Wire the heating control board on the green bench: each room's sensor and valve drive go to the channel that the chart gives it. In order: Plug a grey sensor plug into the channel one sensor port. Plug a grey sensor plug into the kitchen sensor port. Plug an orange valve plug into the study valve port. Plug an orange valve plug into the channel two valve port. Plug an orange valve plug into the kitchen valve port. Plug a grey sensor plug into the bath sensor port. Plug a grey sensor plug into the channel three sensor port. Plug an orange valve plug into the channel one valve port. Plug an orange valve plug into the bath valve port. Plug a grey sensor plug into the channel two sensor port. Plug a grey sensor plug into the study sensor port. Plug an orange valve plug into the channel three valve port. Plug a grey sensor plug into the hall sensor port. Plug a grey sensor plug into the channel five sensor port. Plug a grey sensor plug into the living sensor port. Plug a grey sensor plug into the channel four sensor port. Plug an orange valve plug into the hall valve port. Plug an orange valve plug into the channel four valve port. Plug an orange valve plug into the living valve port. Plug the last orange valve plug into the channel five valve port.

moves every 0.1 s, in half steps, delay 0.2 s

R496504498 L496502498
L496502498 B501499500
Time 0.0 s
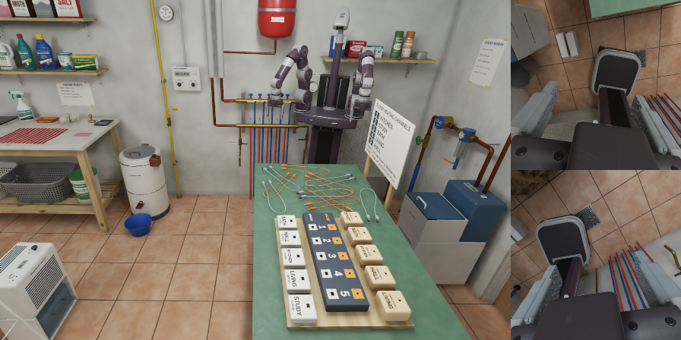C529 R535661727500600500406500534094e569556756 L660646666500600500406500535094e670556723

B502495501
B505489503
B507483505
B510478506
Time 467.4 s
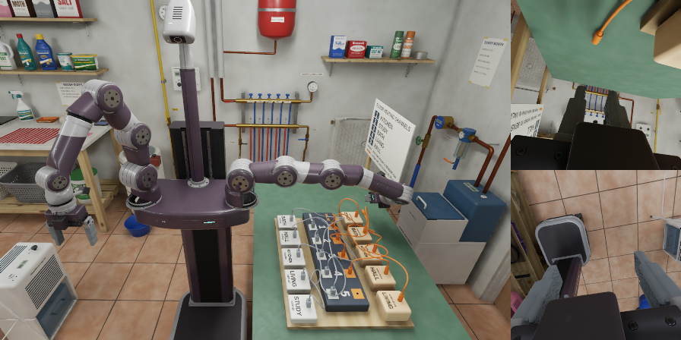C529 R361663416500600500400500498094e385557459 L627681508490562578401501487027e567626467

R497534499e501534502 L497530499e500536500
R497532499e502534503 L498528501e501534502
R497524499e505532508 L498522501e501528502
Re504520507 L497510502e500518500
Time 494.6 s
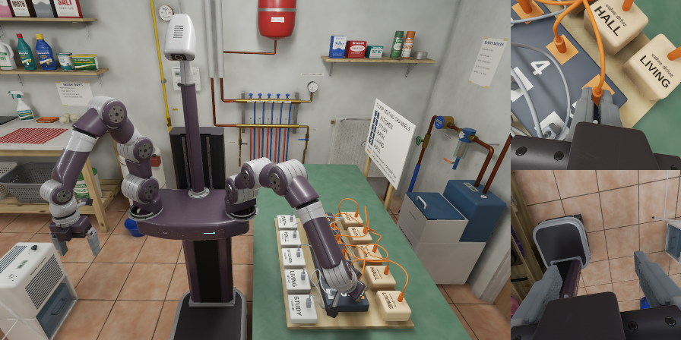C529 R361672416500600500400500498094e386569460 L578690395547580539564500424012e522601418

L500512507
L500516504501500502500
L500520507
L500522507
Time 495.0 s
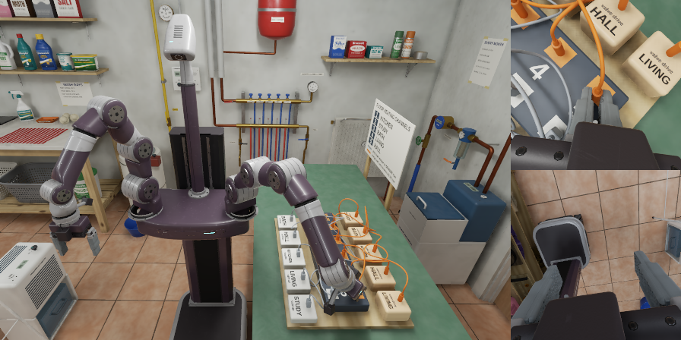C529 R361672416500600500400500498094e386569460 L578690396549579537560501420012e522600419

L500526507
L499528506
L501500502499500503500
hold
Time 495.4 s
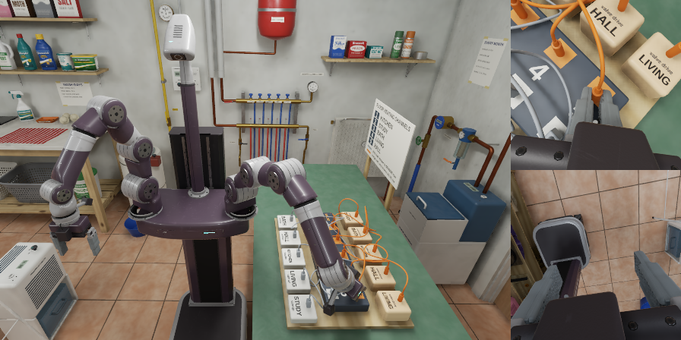C529 R360672416500600500400500498094e386569460 L578691396550578538560500420012e522601419

hold
hold
hold
hold
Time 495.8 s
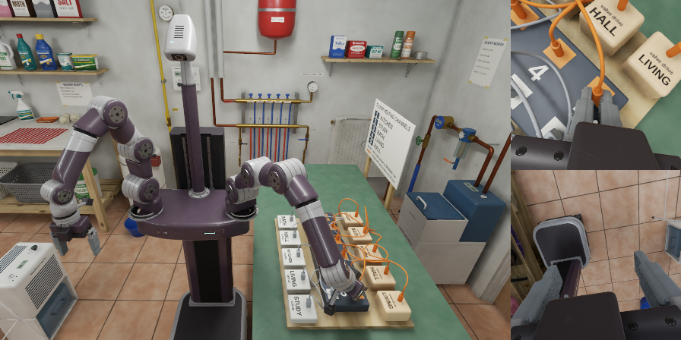C529 R361672416500600500400500498094e386569460 L578691396549579537560501420012e522600419

L498492504502500506500
L497484502501500509500
L496478500501500509500
L496480500500500507500
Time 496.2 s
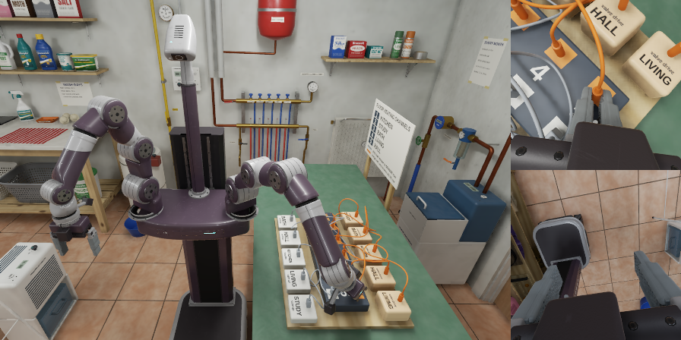C529 R361672416500600500400500498094e386569460 L578690396547580538560503420012e522600419

L497486502500500504500
hold
hold
hold
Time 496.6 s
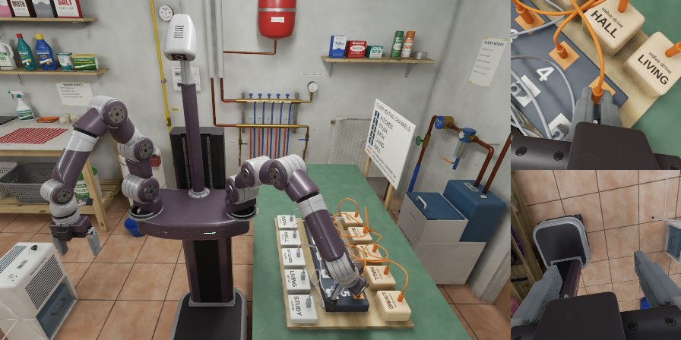C529 R361672416500600500400500498094e386569460 L578687396543582538560505420012e522598420

L498500501
L498506501499500498500
L498508501
L500510500499500498500
L500508500498500497500
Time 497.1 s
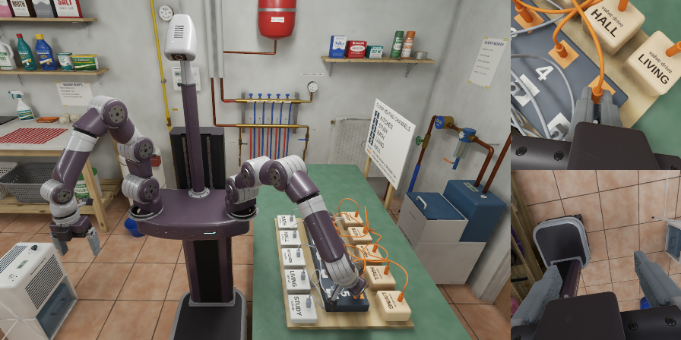C529 R361672416500600500400500498094e386569460 L578688396544582538560505420012e522599420

L499508503
L499506503
L499508503
L499508503
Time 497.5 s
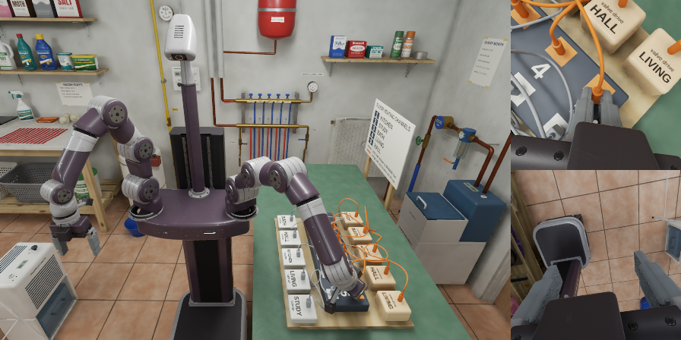C529 R361672416500600500400500498094e386569460 L578690396545581537560503420012e522600419

L498510501
L498512501
L499512503501500502500
hold
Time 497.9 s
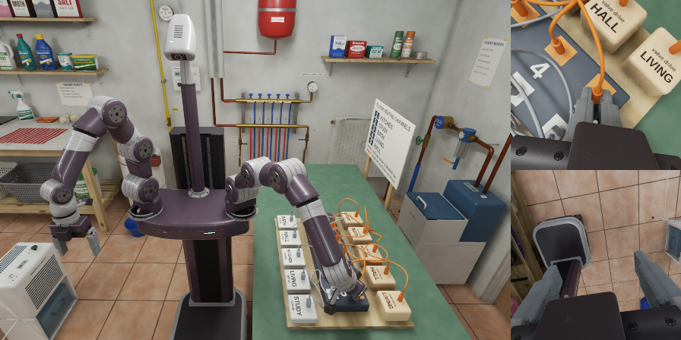C529 R361672416500600500400500498094e386569460 L578691396546581537560503420012e523601419

hold
L499514503
L499512503
L499510503
L501508502
L499506503
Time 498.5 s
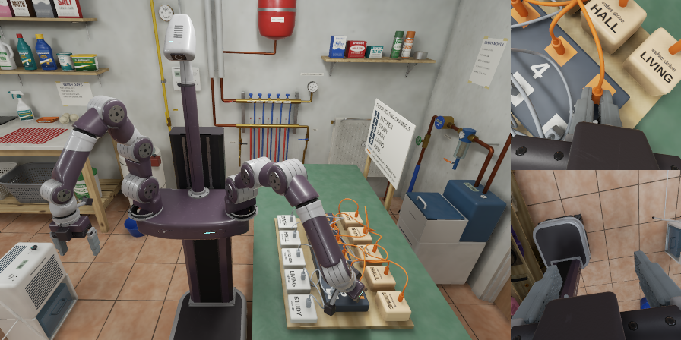C529 R361672416500600500400500498094e386569460 L578691396546580538560503420012e523601419

L498506501
hold
L497506502
L496504505
L498504504
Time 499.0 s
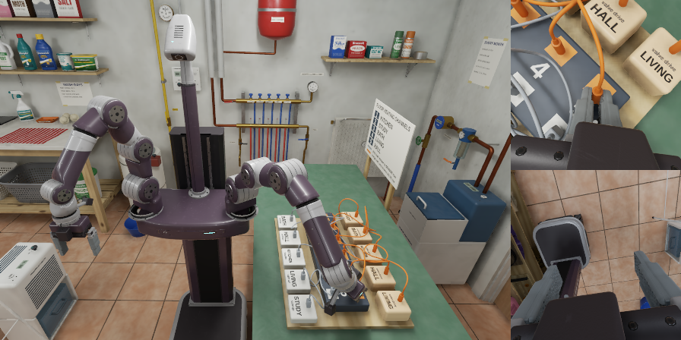C529 R361672416500600500400500498094e386569460 L578691396546580538560503420012e522601419

L499506506
hold
L500504504
L502504503
